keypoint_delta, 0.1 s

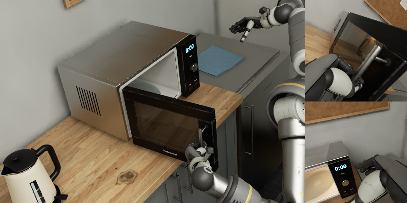R 237 797 1565, -77 62 -17, -26 -6 96, 81, tips 13 -10 103, 18 89 104, 3 90 105, -11 90 102, -24 88 86. L 48 984 1133, 56 27 79, 82 0 -58, 0, tips 12 -38 102, 18 -41 105, 4 -37 102, -10 -41 102, -23 -48 91. Camera 2056, -7 57 82, 99 13 0

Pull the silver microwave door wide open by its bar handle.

R500500501 L478499472495500503487500507t505472482i498520489m500504497r501503499l502504499
